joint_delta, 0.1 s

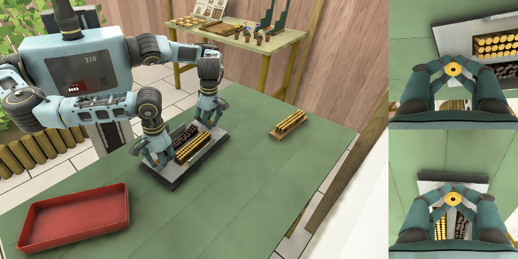R joints 87 -18 -86 57 85 -92 -138, 431 163 56, -1 0 -100, -85 -53 0, 5, tips 19 -11 131, 19 11 130, -19 10 130, -19 -10 130. L joints -37 68 44 134 80 -105 138, 311 385 56, 0 0 -100, 33 -94 0, 5, tips 19 11 130, 19 -10 131, -19 -10 130, -19 10 130. Torso joints 643. Base. Camera 916 107 582, -72 26 -64, 36 93 -3

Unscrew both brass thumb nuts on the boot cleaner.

R508504493508508505245501t499499500i500500500m500501501r500500500 L501498503501502496759499t499500500i500501500m500501500r500501500 T499 B500500500
